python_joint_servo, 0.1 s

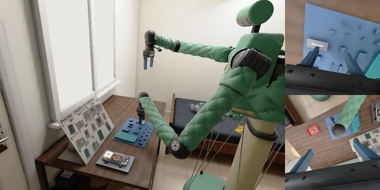R joints 93 22 -82 106 -85 98 -95, 681 81 504, 0 0 -100, 0 100 0, 110. L joints 25 24 -41 103 35 -105 50, 687 119 59, 0 0 -100, -11 99 0, 72. Torso joints 826. Camera 262 1160 720, 36 -86 -36, -91 -41 6
right.servo_j([1.618, 0.379, -1.427, 1.848, -1.492, 1.714, -1.664])
right.gripper.move(0.110)
left.servo_j([0.441, 0.421, -0.709, 1.791, 0.610, -1.836, 0.875])
left.gripper.move(0.072)
torso.move(0.826)

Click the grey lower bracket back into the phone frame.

left.servo_j([0.454, 0.370, -0.741, 1.757, 0.575, -1.827, 0.890])
